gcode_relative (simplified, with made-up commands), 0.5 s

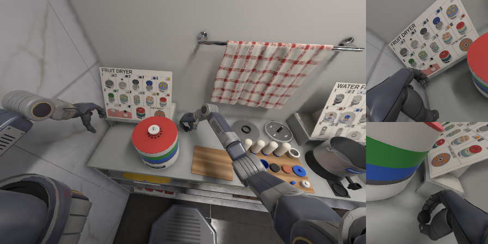R 595 28 858, 0 1 -100, 44 90 1, 26, tips 15 26 124, 24 67 125, 6 67 125, -10 41 58, -21 40 53. L 429 414 1073, 0 0 -100, -100 -7 0, 69, tips 15 -5 124, 24 -88 125, 6 -89 125, -10 -40 66, -21 -39 59. Base. Head 5 50. Camera 110 9 1502, 64 6 -77, 9 -100 0

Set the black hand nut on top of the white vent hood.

T1 G91 G1 X-0.7 Y0.6 Z115.2 A0.0 B0.0 C0.0 S11.6
T1 M100 (thumb) 1.0 0.8 -0.1
T1 M100 (ring) 0.2 1.3 -1.0
T1 M100 (little) -0.7 1.7 -1.6
T2 G91 G1 X0.0 Y0.0 Z0.0 A0.0 B0.0 C0.0 S68.7
